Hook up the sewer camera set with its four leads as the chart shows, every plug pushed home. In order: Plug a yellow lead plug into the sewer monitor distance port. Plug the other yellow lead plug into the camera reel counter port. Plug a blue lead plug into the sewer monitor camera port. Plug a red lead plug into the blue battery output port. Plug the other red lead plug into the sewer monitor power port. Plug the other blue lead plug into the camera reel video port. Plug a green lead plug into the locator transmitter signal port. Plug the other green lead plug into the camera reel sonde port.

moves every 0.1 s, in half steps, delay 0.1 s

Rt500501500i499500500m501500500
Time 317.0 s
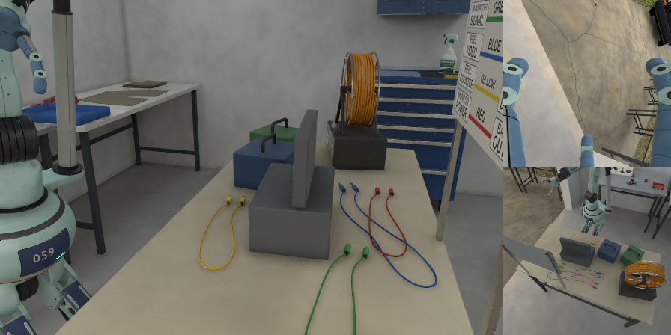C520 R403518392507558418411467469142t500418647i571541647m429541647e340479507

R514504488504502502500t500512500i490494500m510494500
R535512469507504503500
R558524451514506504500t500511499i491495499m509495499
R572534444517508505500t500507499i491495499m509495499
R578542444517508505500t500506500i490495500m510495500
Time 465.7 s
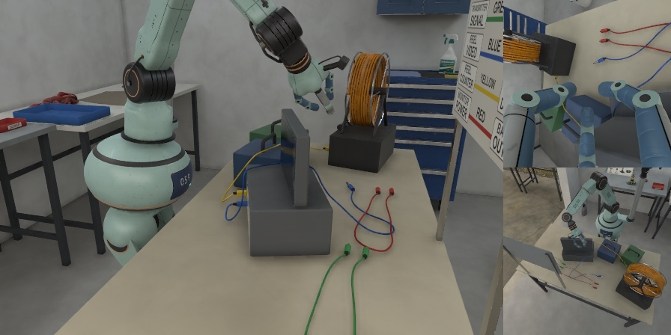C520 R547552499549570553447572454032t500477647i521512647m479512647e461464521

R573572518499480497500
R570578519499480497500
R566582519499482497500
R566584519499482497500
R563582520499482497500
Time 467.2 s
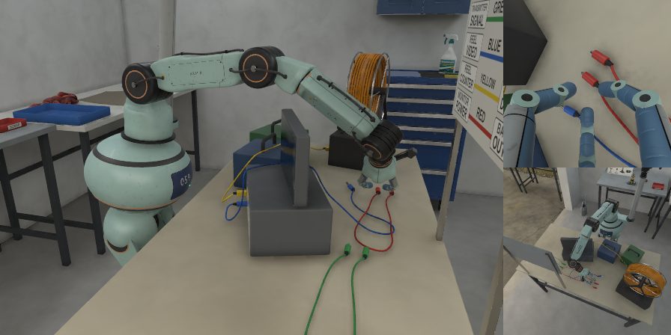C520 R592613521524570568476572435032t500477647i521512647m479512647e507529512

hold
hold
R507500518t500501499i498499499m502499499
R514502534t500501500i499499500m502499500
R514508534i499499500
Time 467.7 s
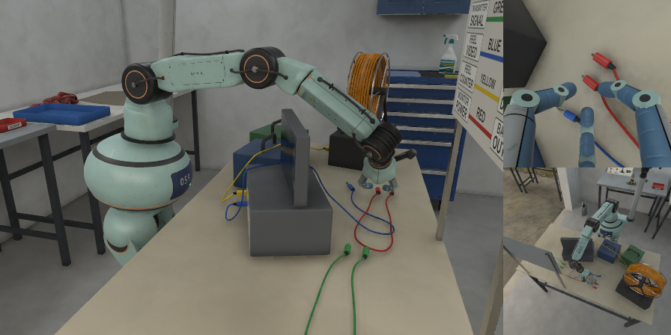C520 R593614524525569568476572435031t500477646i520512647m479512646e507529513

R509512524
R505514513
R502514505
R501520503
R500524500
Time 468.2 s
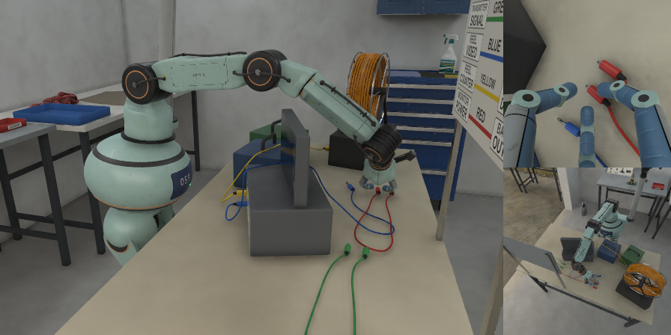C520 R594617528525569568476572435029t500477647i520511647m481511647e509531516

R500522500
R500516500
R500510500
Ri500502500
hold
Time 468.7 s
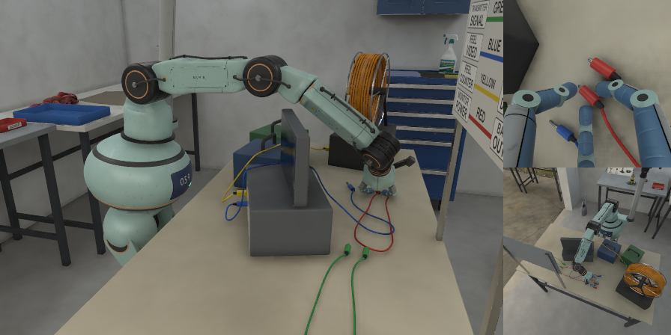C520 R594621528525569568476572435027t500477647i519509646m481508646e509535516

R499504502500500500500i500504501m499504501
Rm499505501
Ri500505501
Rm499506501
R499506502t500505500i496501501m504501501
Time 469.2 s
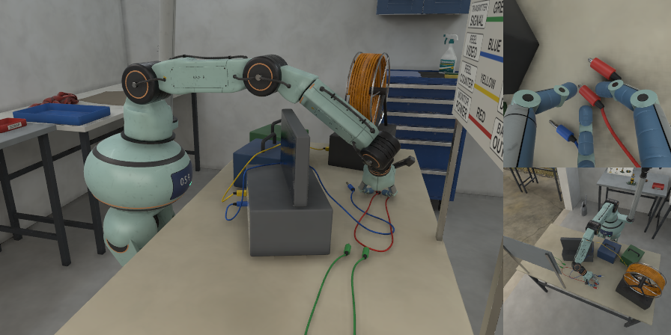C520 R594621528525569567476572435027t500477647i519509646m481509646e509535516

R499508502i496500501m504500501
Rt500505500i496499501
R501508503t500505500i495499500m505500500
R501508503t500501500i498501500m502501500
R499508502t500504498i494499498m506499498
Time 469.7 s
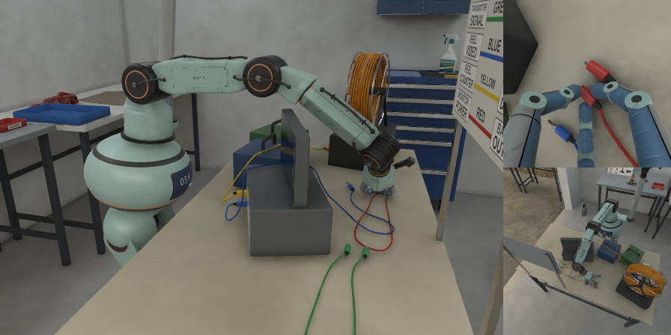C520 R594622528525569567476572435015t500484647i514506646m486505646e509535516

R499508502t500507497i490497496m510497496
R499508502t500508497i489497496m510497496
hold
R499506502
Rm509498496
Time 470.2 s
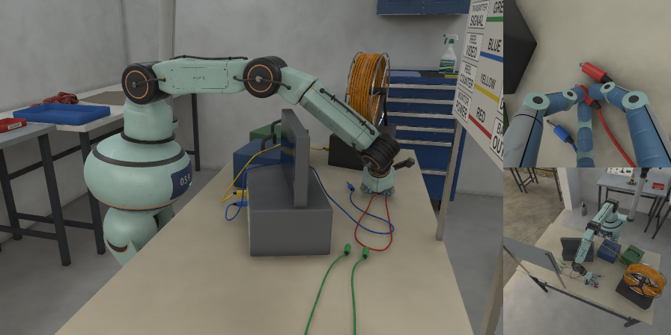C520 R594622528525569567476572435009t500488645i513503646m488503645e509536516

hold
R499502502
R499494502
R501482503
R499472502t500504498i490498495m510498496
R500464500
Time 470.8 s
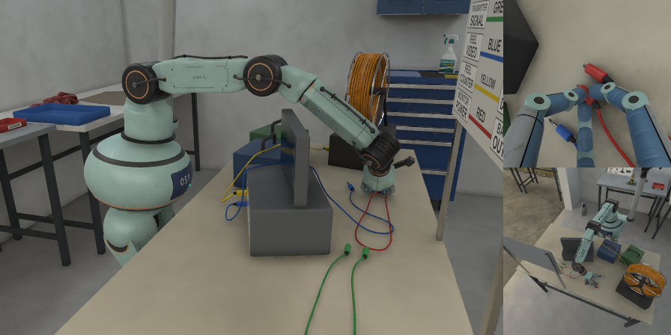C520 R595621529525569568476572435008t500490644i513504646m488503645e509534516

R500456500
R500458500
hold
R500496500
hold
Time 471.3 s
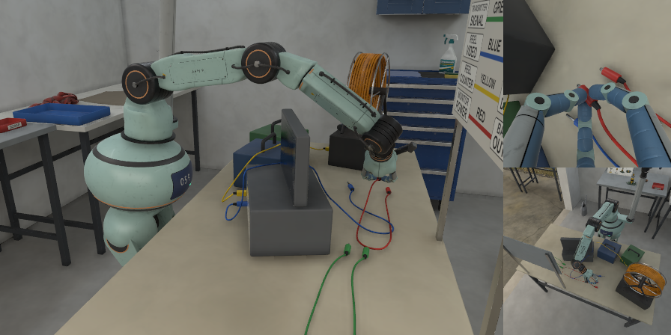C520 R594611529525569567476572435007t500491644i512504646m487504646e508527517

hold
R494474499500498500500
R487450501500492500500
R470452505498480499500
R452466510498470499500
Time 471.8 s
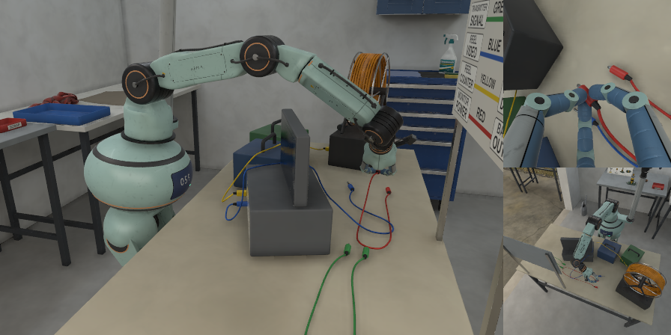C520 R592605529522570568479572434007t500491644i512504646m487504646e507522517

R445474511499464502500
R445478511499464502500
R446484510499464502500
R444484509499462502500
R443486511499462502500
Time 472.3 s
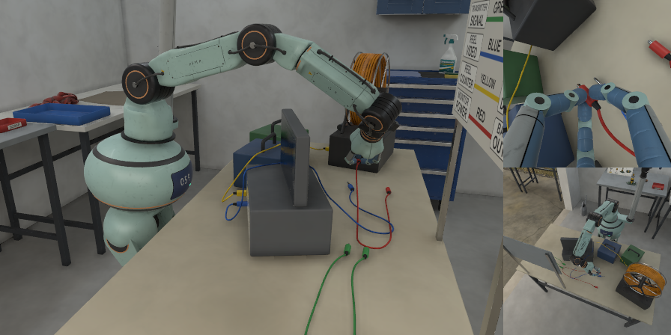C520 R577598531499571571501571429007t500491644i512504646m487504646e506515518

R445486511499462502500
R448486510499464502500
R447488508498464504500
R447488508500464504500
R447490508501462503500i490498496
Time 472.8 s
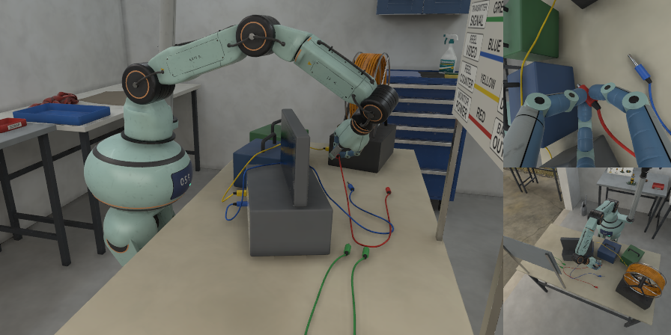C520 R561594534475571566524570433007t500491644i512504646m487504646e505510521

R449490507501462503500
R449490507500464504500t500502499
R448490504500464504500
R450492505500464504500i490497495
R451494503501462503500
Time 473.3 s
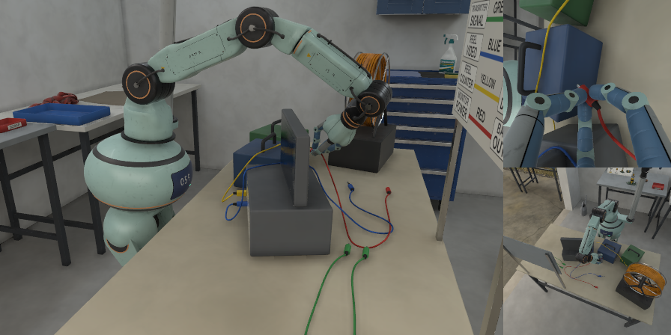C520 R546591535453570554543572445007t500491644i512504646m487504646e504505525

R452496501501462503500
R454496500502466505500
R460498498502470505500
R475500498501480503500
hold
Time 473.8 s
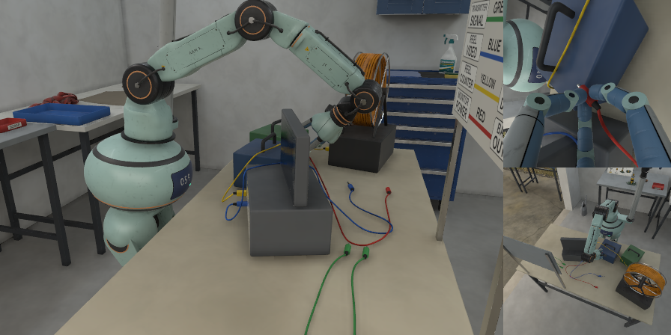C520 R534590534437567538556574462007t500491644i512504646m487504646e503501530

hold
R500500500499500502500m511498495
hold
hold
R494502504501498498500
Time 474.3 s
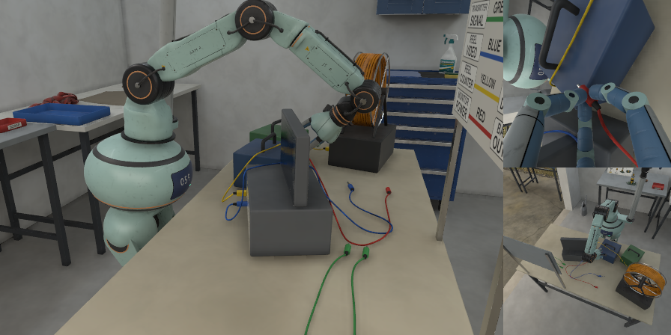C520 R533590534436567537556574463007t500491644i512504646m487504646e504501530

R485504509502496496500
R483508510
R485512509
R494516504
R500518500
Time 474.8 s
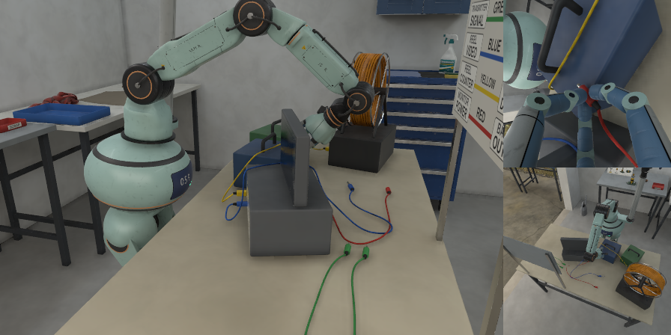C520 R530593536436568536557574464007t500491644i512504646m487504646e502498531

R500518500
R499522502i490499496
R499522502t500504499i491500497m509500497
Rt500504500i493502498m507502498
R497520503
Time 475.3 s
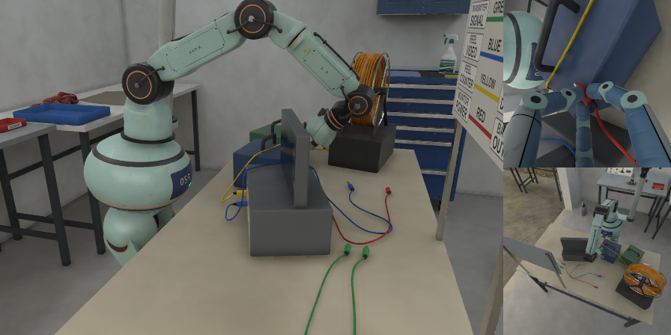C520 R530594536435567537557574465009t500487645i512501645m487501645e503500531

hold
R497518503
R497510503t500505499
R497502503
R500500500t500503499
R503500499499500497500i494501498m506501498
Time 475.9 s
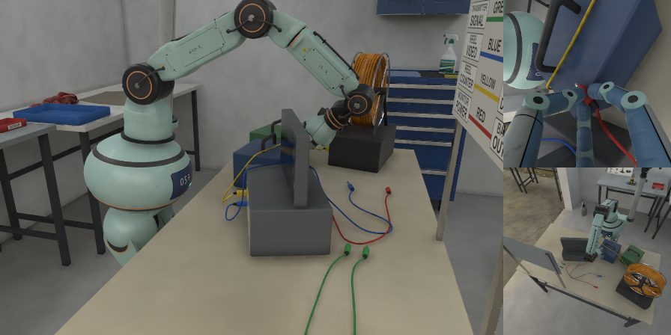C520 R530593536436567537557574465008t500489645i513503646m487503646e503500531

R503506499
R503512499t500500501
R503518499
R500522500t500501500m506502498
Rt500503499i495502499
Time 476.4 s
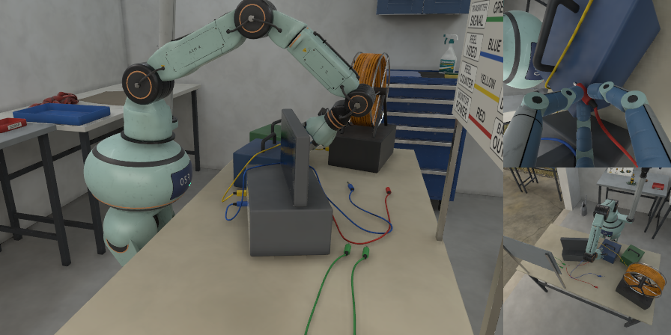C520 R531594536436567537557574465011t500486646i513502645m487502646e503500531

hold
R497518501
hold
R497516501
R497508503
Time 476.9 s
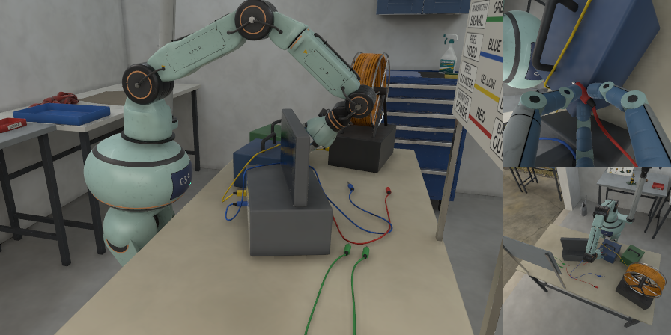C520 R531594535436567537557574465012t500484646i513502646m487502645e504501531

R497500503
R500498500
R503498497
R503504497
R503512499
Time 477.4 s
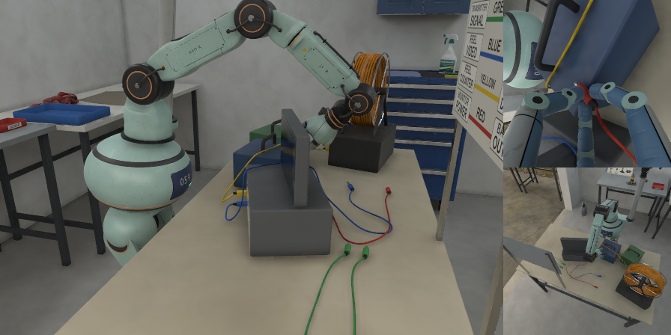C520 R531593535436568536558574464011t500487646i513504647m487505646e503500531

R500516500
R500520500i494500497m506499498
R499520502i494502498m506501499
hold
hold
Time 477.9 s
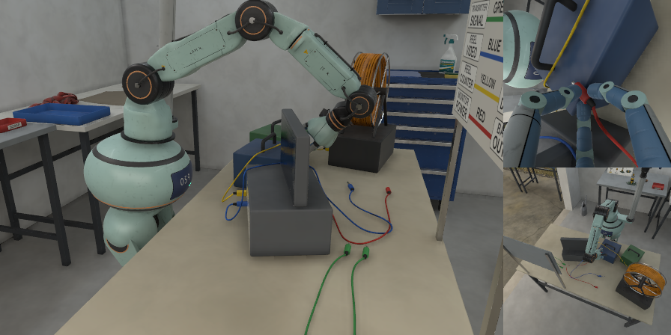C520 R531594535436567537557574465012t500483647i513502646m487502646e504501530

R497514501t500508498i492501498m508501497
R497512501
R497506501
R499502502
R499494502i492500497
R499486502i491499496m509498496
R500472500t500505498i490496495m510496495
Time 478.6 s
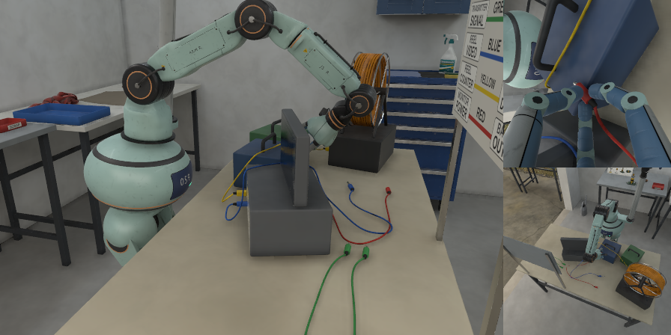C520 R531593535436567537557574465011t500487646i513504647m487505647e503500531

R500464500t500504498i489495494m512495494
R498474499t500505498i488495493m513494493
Rt500505497i486495492m514494492
R500500500t500506496m515493491
Rt500507496i485494491m516493490
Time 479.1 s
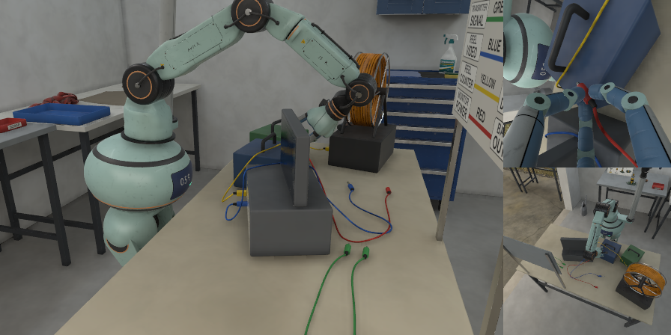C520 R531587535436568536558573464009t500488646i512504646m488505646e501496531

Ri484494490m517493490
R497488501496502494500
R492464503488506482500i484495491
R487452505483508473500m516494491
R480456507481510472500
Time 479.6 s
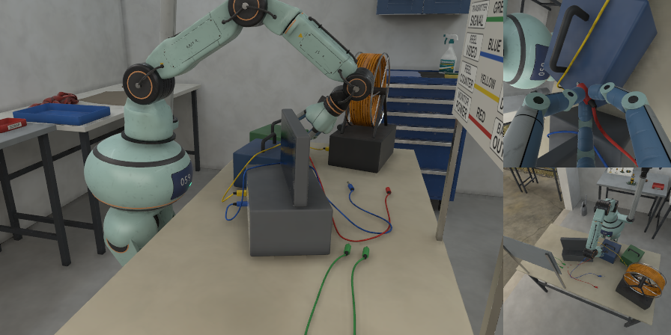C520 R531584535441573535561568460008t500489645i512503645m488504646e497490532

R480466507481510472500
R478474506481508472500
R477482508485506478500
R480490507
R486496503499500497500
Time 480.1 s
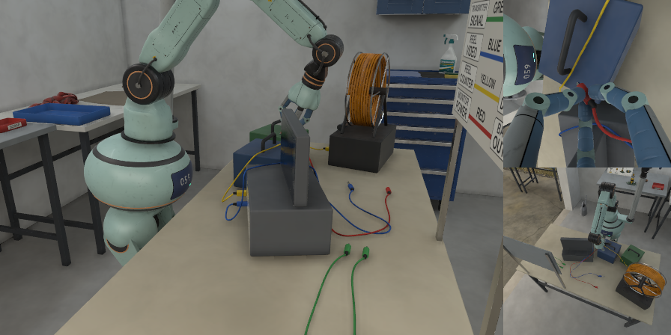C520 R525576537464590525572544446008t500489645i512503645m488504646e479469538

R496498500i483496491m517494490
hold
hold
Ri484496492m517495491
B497499500
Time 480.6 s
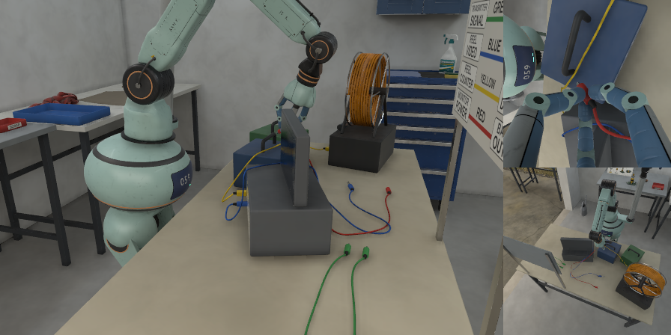C520 R524575537466591525572542445008t500489645i512504645m488504646e476468539

B487496500
Ri483496491 B473491500
Rt500506498 B459487501
B450484501
B445483501
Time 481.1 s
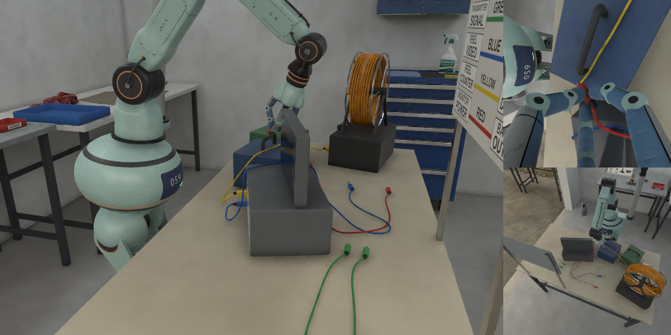C520 R513575537465590525572543446008t500489645i512504646m488505646e466468538

B445483500
B450484500
Rt500505497i483496491 B458486500
B468490501
B482494501
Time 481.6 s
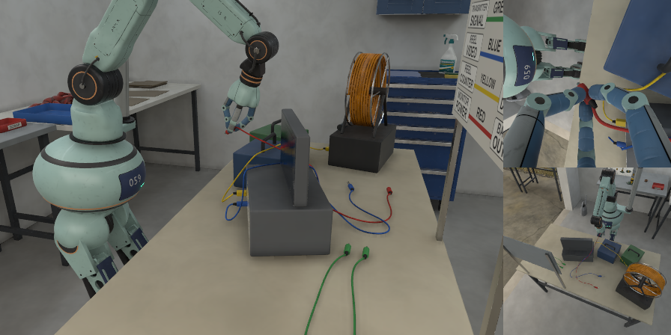C520 R482575536466591525572542446008t500489646i512504646m488505646e436468538

Rm517495490
hold
Rt500505498m518495490
Ri483497491
hold
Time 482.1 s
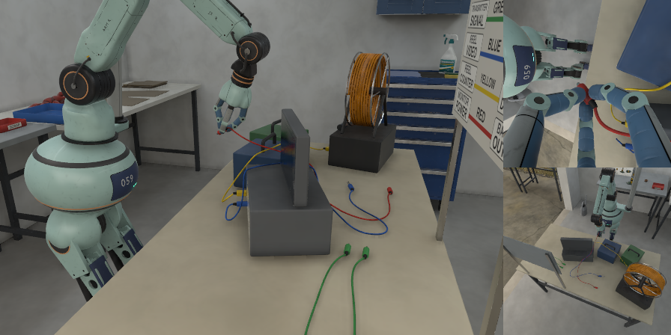C520 R479575536465590525572543446008t500489645i512504646m488505646e431468537

Ri482497491
hold
hold
Rt500504498
hold
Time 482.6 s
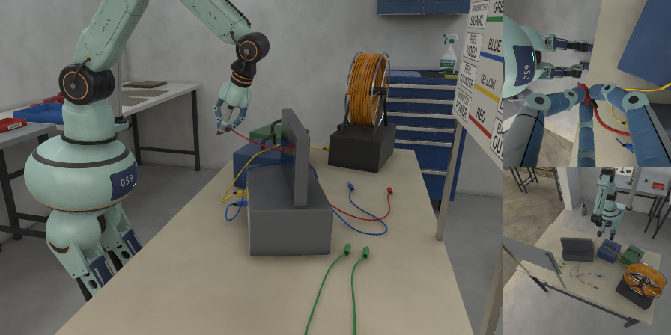C520 R478575536465590525572543446008t500489645i512505646m488505646e431468537

R497508501500506500500t500503498i483497491m517495490
R491526505501520498500t500502499i484498492m516496491
R486538507503532499500m516496492
R486538507503538497500
R486536507502538496500i485498492m515496492
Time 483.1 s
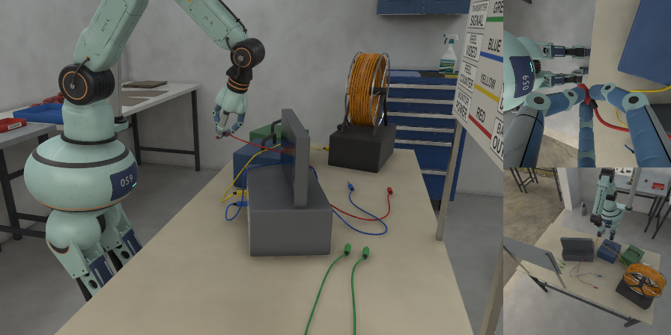C520 R477580537469590530565543437009t500489645i512505646m488506646e431468536

R485532509501538498500i485498493
R485526511501538498500t500502499m515496492
R487520510500538496500i485499493
R487516510498538495500
R486512512497538497500
